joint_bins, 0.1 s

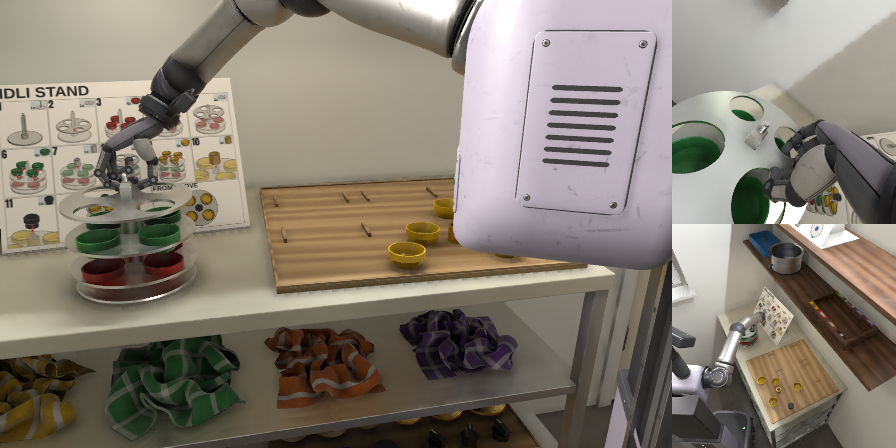R joints 112 9 -18 55 63 -56 -78, 636 -212 131, -12 22 -97, 85 53 2, 13, tips 14 21 92, 14 55 93, 5 37 54, -8 31 84. Torso joints 796. Base. Camera 91 471 384, 28 -89 -35, -95 -30 0

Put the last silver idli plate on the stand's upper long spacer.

128 128 128 128 128 128 128 0 128 128 128 128 128 128 128 128 128 128 128 128 128 128 128 128
